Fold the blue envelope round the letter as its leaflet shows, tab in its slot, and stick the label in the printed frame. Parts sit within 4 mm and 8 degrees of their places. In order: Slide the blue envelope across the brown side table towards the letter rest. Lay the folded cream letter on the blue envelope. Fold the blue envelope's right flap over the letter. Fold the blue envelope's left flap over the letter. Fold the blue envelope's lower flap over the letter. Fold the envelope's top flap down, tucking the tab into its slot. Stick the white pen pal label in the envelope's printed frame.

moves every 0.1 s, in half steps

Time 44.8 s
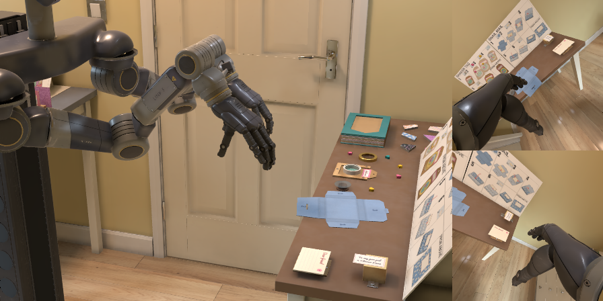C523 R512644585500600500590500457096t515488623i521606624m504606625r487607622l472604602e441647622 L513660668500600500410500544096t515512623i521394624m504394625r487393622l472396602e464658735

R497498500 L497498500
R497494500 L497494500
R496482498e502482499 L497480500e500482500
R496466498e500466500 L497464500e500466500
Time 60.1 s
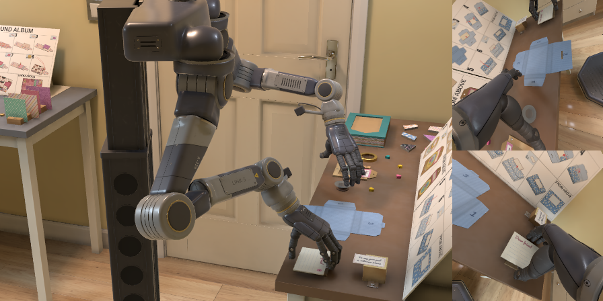C523 R551709586502600500596498471079t515499625i521593626m504594626r488594622l473590609e471655536 L578699684496599509467490594096t515536606i522370607m505370608r487369605l469376585e511645748

Rt500504500m500495500l500494501
Rt500504500i500496500m500495500r500495500l499498500
Rt500504500i500495500m500495500r500495500l499500499
Rm500495500r500495500l499502499
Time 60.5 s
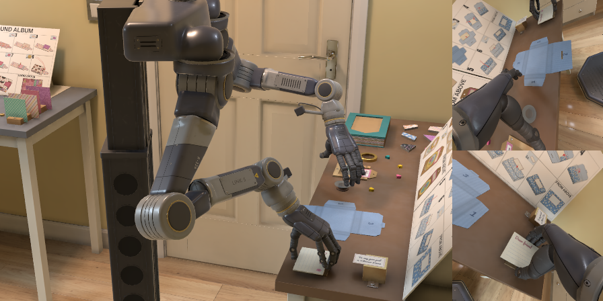C523 R551709586502600500596498471069t515504625i521588625m504588626r488588622l473582611e471655536 L578699684496599509467490594096t515536606i522370607m505370608r487369605l469376585e511645748

Rt500504500i500495500m500495500r500495500l499503498
Rt500499500i501500500m500499500r500495500l499504498
Rt500504500i500499500l499502498
Rt500508500i500498500
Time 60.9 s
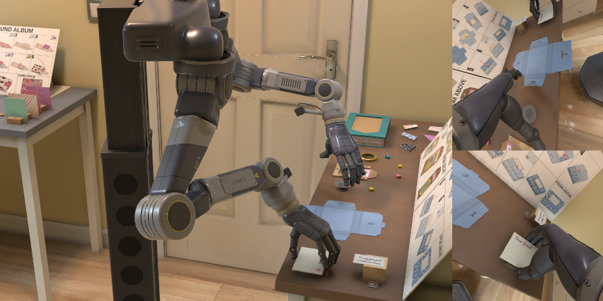C523 R552709586502600500596498471068t516504625i521587625m504587626r488583622l473583611e471655536 L578699684496599509467490594096t515536606i522370607m505370608r487369605l469376585e511645748

Ri500497500m500499499r500499500
Rt499508500i500496500m500497499l500500499
Ri500495500m500496500
hold
Rm500497500
Li499501501m499501501
Lt500495505i497506506m499520507r500509505l500500501
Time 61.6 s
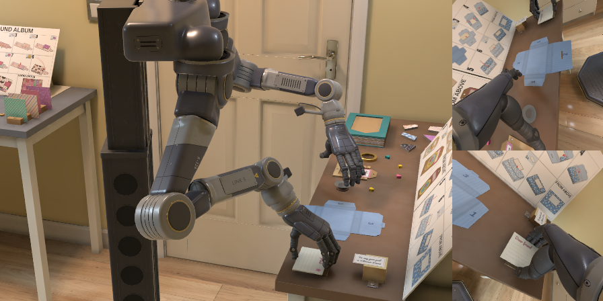C523 R552709586502600500596498471066t515505624i521586625m504586625r488583622l473583609e471655536 L578699684496599509467490594096t515536606i521370607m504370608r487369605l469376585e511645748

Lt502488510i495511510m500555503r500544510l502520516
Lt500481514i495518513m502577477r501581488l505558518
Lt500481512i497519511m502563462r502576465l509580490
Lt502487507r504544456l507562460
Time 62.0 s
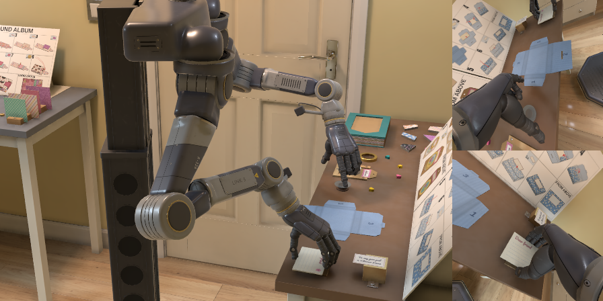C523 R552709586502600500596498471066t515505624i521586625m504586625r488583622l473583609e471655536 L578699684496599509467490594087t515519620i516387621m505447592r487448597l473433602e511645748

Lt501493503i499507503r503512473l506528458
Lt499498501m500502494l501504481
Lm500501496l501500497
Lt499491501i500504501r500500496l501500497
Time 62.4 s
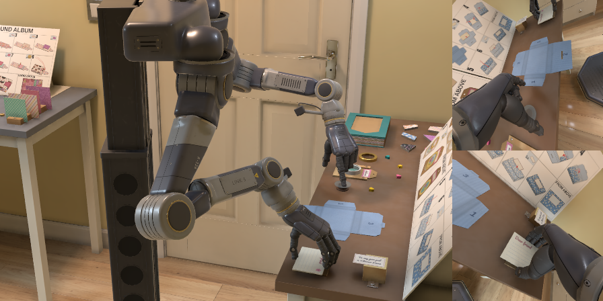C523 R552709586502600500596498471066t515505624i521586625m504586625r488583622l473583609e471655536 L578699684496599509467490594073t515513623i515394623m506456575r490460570l478461563e511645748

R499494498 Lt500488502i500512502
R498486501 Lt500485501i500512501
R502476510 Li500514495
R508466526 Li500512489
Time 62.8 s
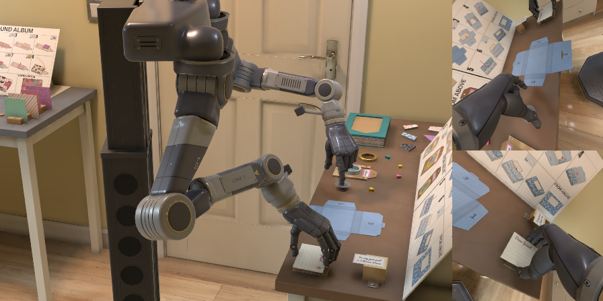C523 R552706587502600500596498471062t515508625i521584625m504585625r488583622l473583609e472656536 L578699684496599509467490594051t515498626i515409624m506457574r490460566l479461559e511645748

R519464548t500507500i500495500m500496500r500499500l500497500 Li501514483
R527468566t500506500i500495500m500496500l500495500e548562569 Lt500501497i501511487
R529478572t500504500i500495500m500495500r500495500l500494500e549560580 Lt501495493i501504493
R517490545t500504500i500495500m500495500r500495500l500494500 Lt501489486i500503499
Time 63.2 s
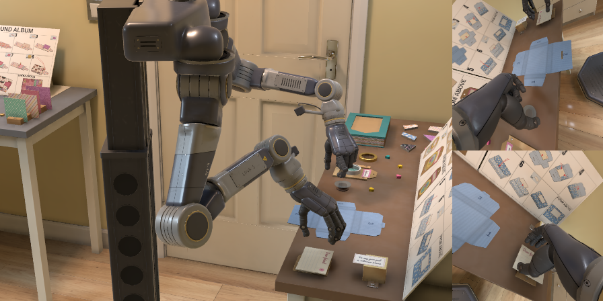C523 R557699600502600500596498471048t515516625i521578625m504580625r488581622l473578609e480667550 L578699684496599509467490594039t516495623i516424608m506457574r490460566l479461559e511645748

Rt500504500i500495500m500495500r500495500l500495500 Lt500489484i500502500
Ri500495500m500495500r500495500l500495500 Lt500491488
Rt500504500i500495500m500495500r500495500l500495500 Lt499497501i501506498r500500499
Rt500504500i500495500m500495500r500495500l500495500 Lt500489500i502514495m500500497r500500497l500500498
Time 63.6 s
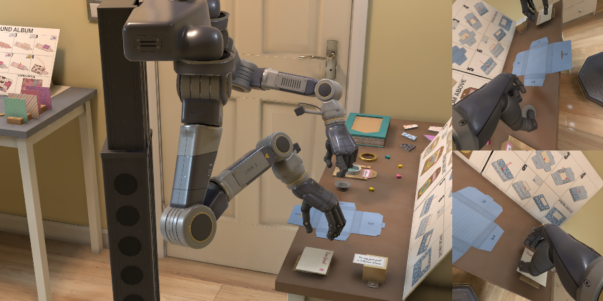C523 R558699602502600500596498471038t515520625i521572625m504574625r488574622l473572609e481669552 L578699684496599509467490594025t516482608i517427607m506457574r490460566l479461559e511645748

R498500501t500504500i500495500m500495500r500495500l500495500 Lt500497498i500503500m501500500r500500499l499500500
Rt500505500i500495500m500495500r500495500l500495500 Lt501490493i500505499m500500498r500500498l500500499
Rt500505500i500495500m500495500r500494500l500495500 Lt501504498i499491503m500500502r500500502l500500501
Rt500505500i500495500m500495500r500495500l500495500 Lt500504500
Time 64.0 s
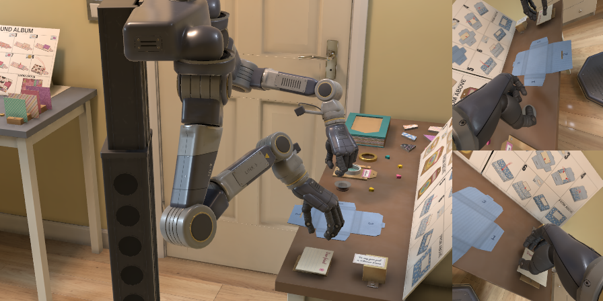C523 R558699602502600500596498471027t515525625i521566625m504568625r488568622l472566609e481669552 L578699684496599509467490594014t516474606i517433606m506457572r490460565l479461558e511645748

Rt500505500i500495500m500495500r500494500l500495500 Lt500506501
Rt500505500i500495500m500495500r500494500l500495500
Rt500505500i500494500m500495500r500494500l500495500
Rt500505500i500494500m500495500r500494500l500495500
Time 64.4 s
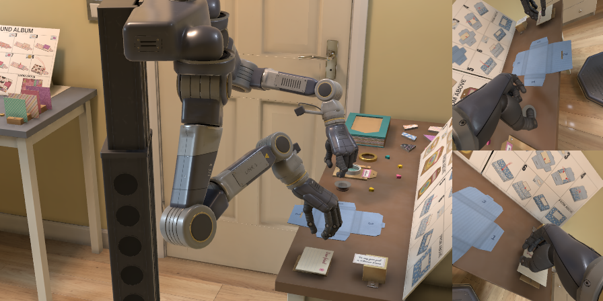C523 R558699602502600500596498471015t515531625i521560626m504561625r488561622l472559609e481669552 L578699684496599509467490594024t516480607i517426608m506457574r490460566l479461559e511645748

Rt500506500i500494500m500495500r500494500l500495500
Rt500506500i500494500m500495500r500494500l500495500
Rt500506500i500494500m500495500r500494500
Rt500506500m500495500
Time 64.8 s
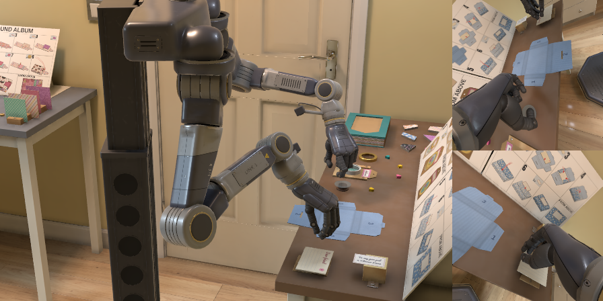C523 R558699602502600500596498471001t515538625i521553626m504555625r488553622l472553609e481669552 L578699684496599509467490594024t516480606i517426608m506457574r490460566l479461559e511645748

R498498497t500492500i500514501m500509500r500511500l500510500
R496500491t500482500i501519500m500517500r500517500l500522500
R495502482t500474499i500525500m500526500r500528500l501523501
R490502473500502500500t500472499i500523499m500526500r500527500l499527500
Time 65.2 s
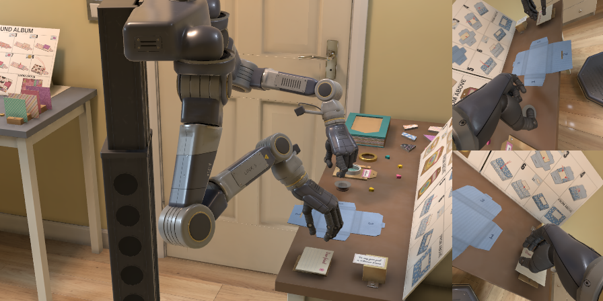C523 R558699600502600500596498471031t515524625i522569626m504570626r488569622l472572610e480667550 L578699684496599509467490594024t516480606i517426608m506457574r490460566l479461559e511645748

R487502465t500474499i499527499m500526500r500522500l499523497
R486504459500502500500r500517499l501515497
R486504459r500510499l501508497e480468461
R486504463
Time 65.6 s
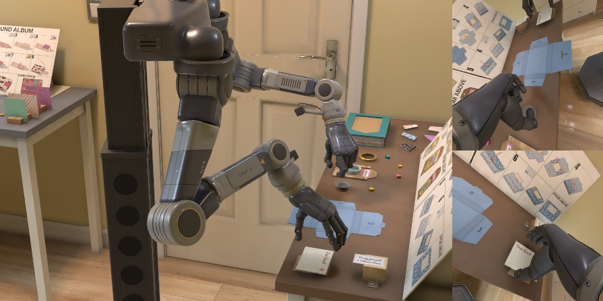C523 R555700592502600499595498469080t515499624i521595626m504595626r487593622l472593608e475661542 L578699684496599509467490594024t516480606i517426608m506457574r490460566l479461559e511645748

R489502471500502500500
R493500480
R495500489
R497500495
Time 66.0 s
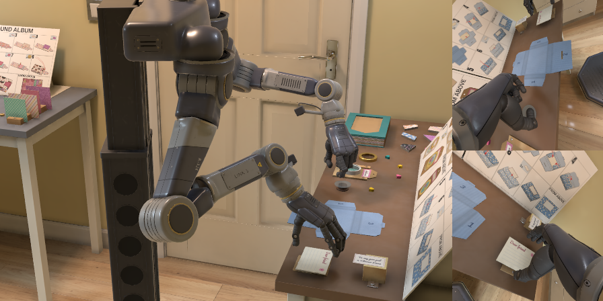C523 R554701587502600500595498468083t515498624i521596625m504596626r487596621l472597606e472658539 L578699684496599509467490594024t516480606i517426608m506457574r490460566l479461559e511645748

hold
hold
R499512498
R499524498
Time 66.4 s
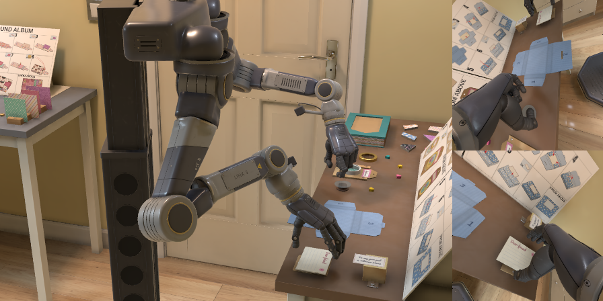C523 R554703586502600500595498468083t515498624i521596625m504596626r487596621l472597606e472657538 L578699684496599509467490594024t516480606i517426608m506457574r490460566l479461559e511645748

R499532498
R498534501e503498498
R498526501
R497516500
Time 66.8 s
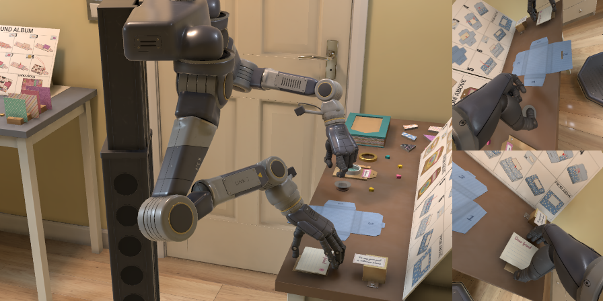C523 R554709586502600499595498468083t515498624i521596625m504596626r487596621l472597606e472657538 L578699684496599509467490594024t516480606i517426608m506457574r490460566l479461559e511645748

hold
hold
hold
R500500500t500507501i500495500m500495500r500495500l501496502
hold
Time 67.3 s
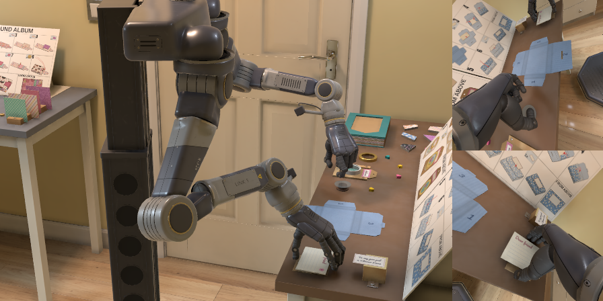C523 R554710586502600500595498468078t515501624i521593625m504593626r488594621l472595607e472657538 L578699684496599509467490594024t516480606i517426608m506457574r490460566l479461559e511645748

Rt500506500i500495500r500495500
Rt500504500i500495500m500495500r500495500l500497501
Rt499503500i500495500m500495500r500495500l500492501
Rt499504500i500495500m500495500r500495500
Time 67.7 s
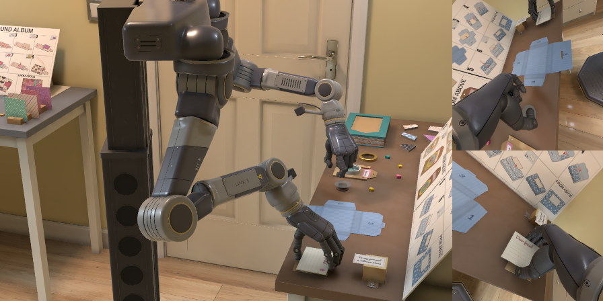C523 R554710586502600500595498468068t515505625i521588625m504588626r488588621l473587609e472657538 L578699684496599509467490594024t516480606i517426608m506457574r490460566l479461559e511645748

Rt500499500i501500500m500495500r500495500l500494500
Rt500503500i500499500m500500499l500499500
Rt500508500i500497500m500500499r500499500
Rt500510500
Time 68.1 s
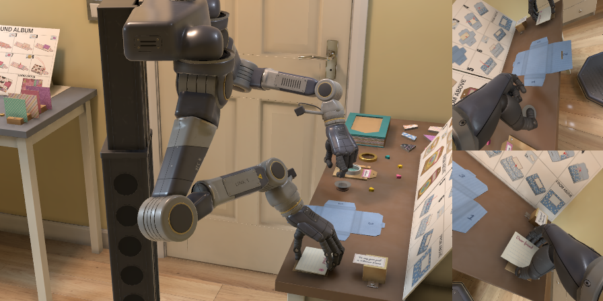C523 R554710586502600500595498468067t515505624i521587625m504587625r487586621l473585609e472657538 L578699684496599509467490594024t516480606i517426608m506457574r490460566l479461559e511645748

Ri500496500m500498500l500499500
hold
Ri500495500
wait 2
R497492500
R498484501
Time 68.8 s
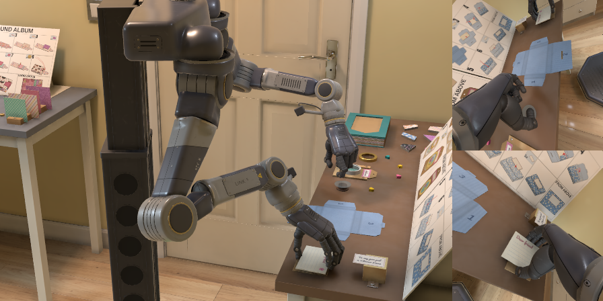C523 R554709586502600499595498468067t515506624i521587625m504587625r487586621l473583609e472657538 L578699684496599509467490594024t516480606i517426608m506457574r490460566l479461559e511645748

R502474510
R507466524
R516464547e536542541
R524468566
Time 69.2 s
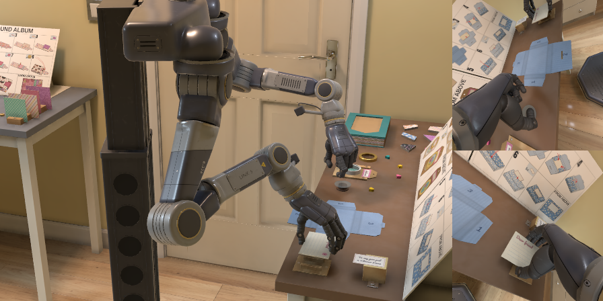C523 R557702594502600500595498469067t515506624i521587625m504587625r487586621l473583609e476662543 L578699684496599509467490594024t516480606i517426608m506457574r490460566l479461559e511645748

R529478580500498500500
R532488587
R532496590499498498500
R532502590499496498500
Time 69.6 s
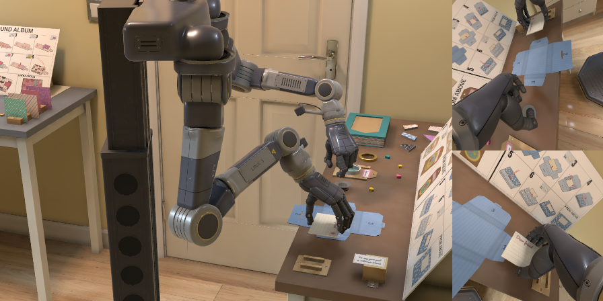C523 R564700614502600499595498470066t515506624i521587625m504587625r487586621l473583609e484674566 L578699684496599509467490594024t516480606i517426608m506457574r490460566l479461559e511645748

R532504590
R532506587502496499500
R530510581
R526514572
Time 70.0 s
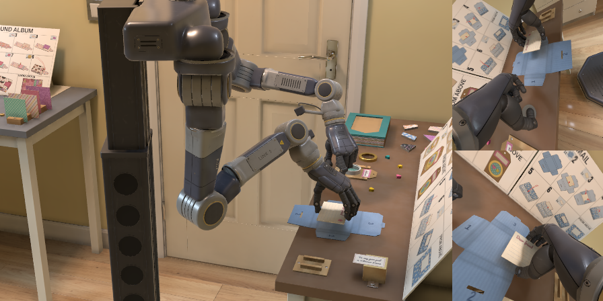C523 R571702633502600499596498472066t515506624i521587625m504587625r487586621l473583609e486677591 L578699684496599509467490594024t516480606i517426608m506457574r490460566l479461559e511645748

R521518561e504492568
R516520547
R510514532500498500500
R506508515
